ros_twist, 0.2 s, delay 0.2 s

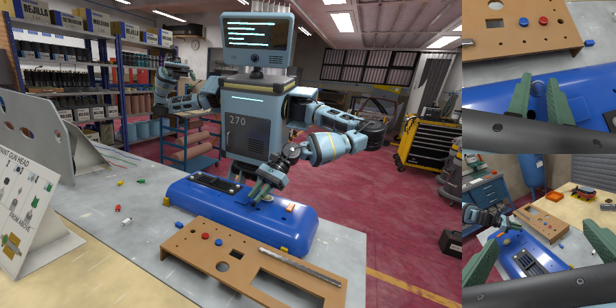R 344 -220 452, 57 77 -29, 81 -58 5, 110. L 489 251 83, 71 -30 -64, -39 -92 0, 21. Base. Camera 1153 510 479, -83 -46 -33, -50 86 8

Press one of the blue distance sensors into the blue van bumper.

right_twist: {linear: {x: 0.000, y: 0.000, z: 0.000}, angular: {x: 0.00, y: 0.00, z: 0.00}}
right_gripper: {position: 0.110}
left_twist: {linear: {x: -0.010, y: 0.005, z: -0.030}, angular: {x: 0.00, y: 0.00, z: 0.00}}
left_gripper: {position: 0.000}
cmd_vel: {linear: {x: 0.000, y: 0.000}, angular: {z: 0.00}}
